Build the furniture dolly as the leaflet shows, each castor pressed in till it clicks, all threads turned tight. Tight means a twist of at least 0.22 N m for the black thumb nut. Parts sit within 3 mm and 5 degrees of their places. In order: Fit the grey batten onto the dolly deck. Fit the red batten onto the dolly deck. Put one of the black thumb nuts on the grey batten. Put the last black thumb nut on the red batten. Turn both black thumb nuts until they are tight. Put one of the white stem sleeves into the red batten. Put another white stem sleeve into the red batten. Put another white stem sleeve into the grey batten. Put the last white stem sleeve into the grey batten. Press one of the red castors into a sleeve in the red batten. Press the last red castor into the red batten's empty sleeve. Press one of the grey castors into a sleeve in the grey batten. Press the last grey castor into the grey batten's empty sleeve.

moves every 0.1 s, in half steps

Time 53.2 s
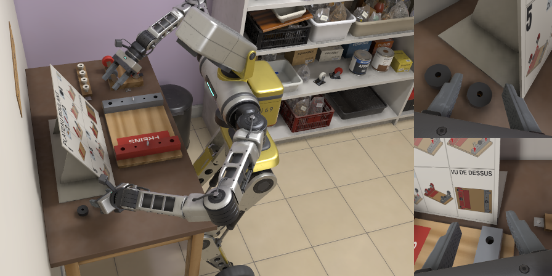C544 R433799627439562450437500577062e513755709 L440825511444564552568500573056e534763459

L499534498
L500526500
L500520500
L500510500
hold
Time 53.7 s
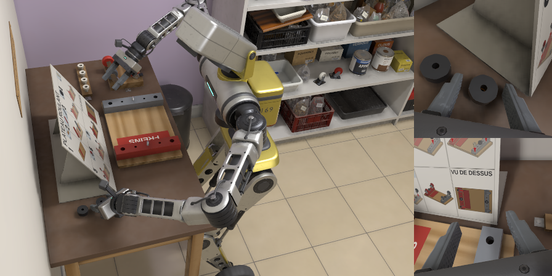C544 R433799627439562450437500577062e513755709 L440831511444564552568500573056e533767460

hold
L500500500500500500460
L500500500500500500460
L500500500500500500460
L500500500500500500490
L500500500500500500490
L500500500500500500490
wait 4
R503496521500504500500e520506504 L507474506500504500500
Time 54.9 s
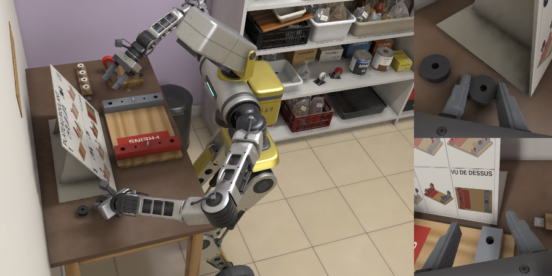C544 R433799627439562450437500577062e513755709 L440831511444564552568500573035e533767460

R505494544500508500500e544500504 L519448513500510500500
R507490565500512500500e563494506 L543430526500520500500
R506492577500514500500 L564430541500530500500
R503490567500512500500 L568436559500532500500
R504492551500508500500 L563448576500530500500
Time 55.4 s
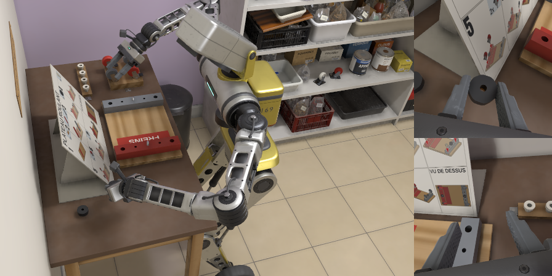C544 R434796643434562456445500583062e528754710 L452815520455564562581501558035e540760457

R502498528 L552460591502524499500
R500500509500502500500 L543470599502520499500
R498500501 L534478604500516500500
L528482606500512500500
L525484608500510500500e431466528
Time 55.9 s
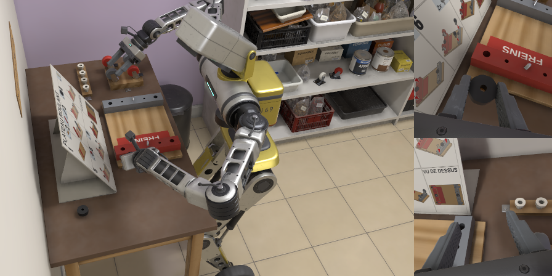C544 R435796647434562458446500584062e531753709 L463808543466564568590500544035e532756459

L520488608500508500500
L516492608500508500500
L512494609502506499500
L508496609502504499500
L503498609502504499500
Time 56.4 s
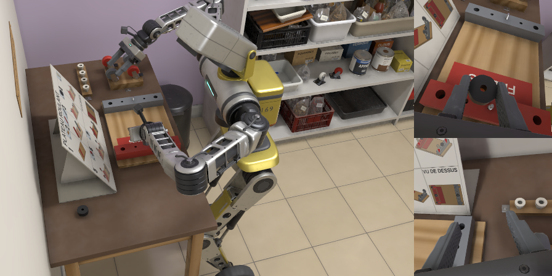C544 R435796647434562458446500584062e531753709 L467805576472564571593500537035e510748473

L494502609
L487504608500502500500e428524583
L484506607e435522593
L479508605e444526593
L474510603e452530596
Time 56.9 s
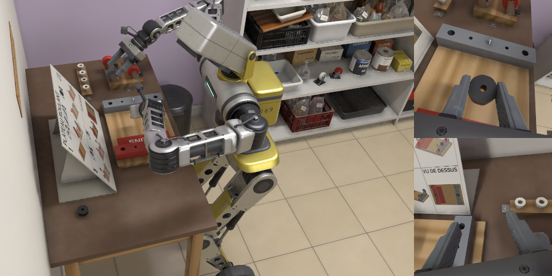C544 R435796647434562458446500584062e531753709 L465807605474565572594500535035e491754497

L468512601e461522600
L464516601500496500500e471522598
L462516598e478520603
L467514580501496502500e487514586
L475512559
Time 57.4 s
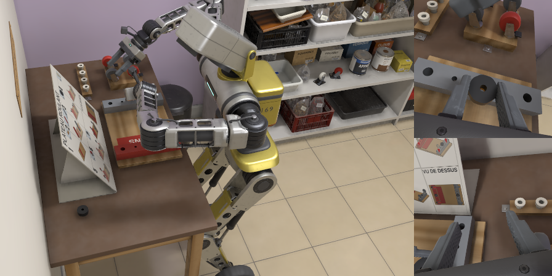C544 R435796647434562458446500584062e531753709 L457810630473565571593500536035e484759523

L485506529500498500500
hold
L497500499500498500500
hold
hold
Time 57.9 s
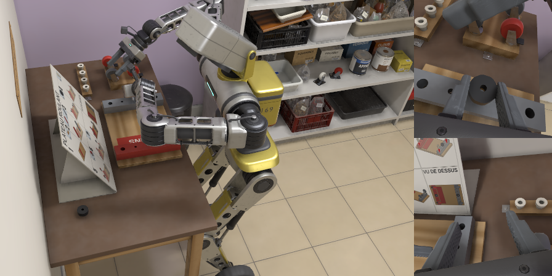C544 R435796647434562458446500584062e531753709 L455811636471564571593500538035e484760527

L499508498
L500516500
L500520500
L500520500
L500518500
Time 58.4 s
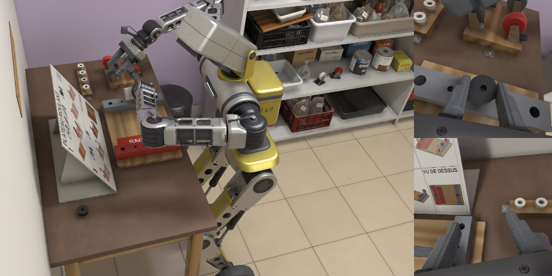C544 R435796647434562458446500584062e531753709 L454815636471564571593500538035e484763528

L500516500
L500516500
L500516500
hold
hold
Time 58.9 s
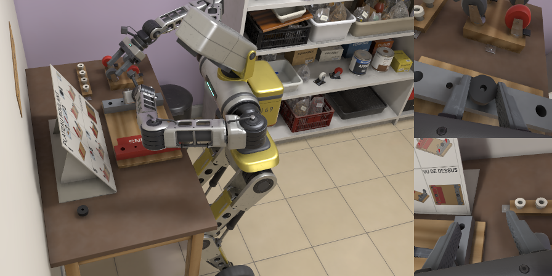C544 R435796647434562458446500584062e531753709 L454818636471564571593500538035e484765528

L500502500500500500517
hold
L500500500
hold
L500496500
L498476496
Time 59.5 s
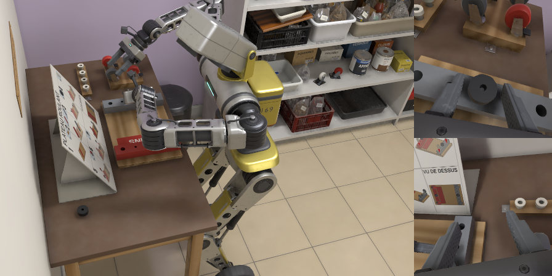C544 R435796647434562458446500584062e531753709 L455819636471564571593500538052e484765528

L497456488
L487456458
L477466424e504460434
L471478405
L472486405
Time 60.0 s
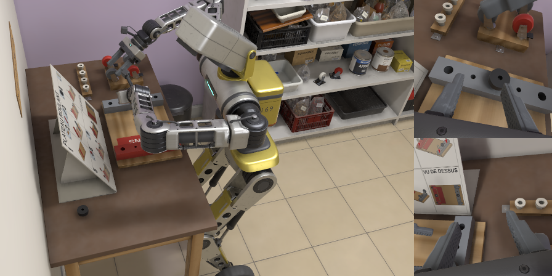C544 R435796647434562458446500584062e531753709 L450809621471564571593500538052e485757515

L471490405
L472490407
L477492423
L484494443
L491498471
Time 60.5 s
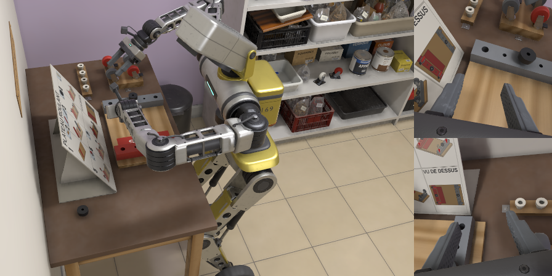C544 R435796647434562458446500584062e531753709 L444807601471564571593500538052e491756497

hold
L498500501
hold
B499500500
B491500497
B476500492
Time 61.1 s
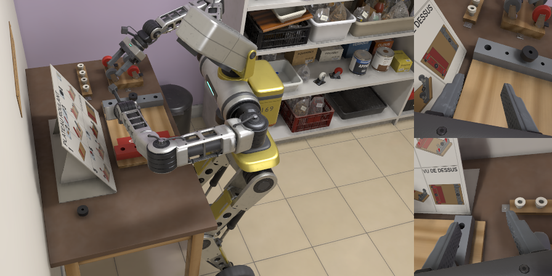C544 R436796647434562458447500585062e532753710 L444807599471564571593500537052e492756497

B460501486
B451501483
B449501482
B454500485
B466500489
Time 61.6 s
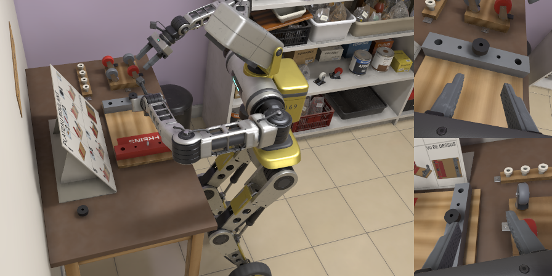C544 R460796659431562462451500587062e563753717 L466806611475564573595500532052e510756508

B483500494
hold
hold
hold
hold
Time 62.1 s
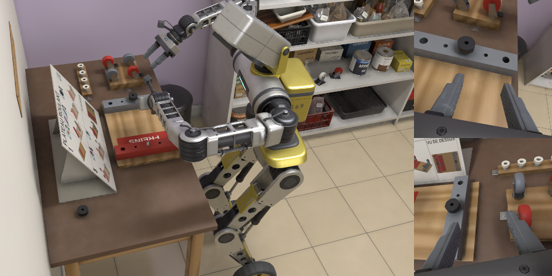C544 R468796663431562463452500588062e568753719 L473806614476564573595500531052e513756509

hold
hold
L493488477
L488474451500498500500
L481460427
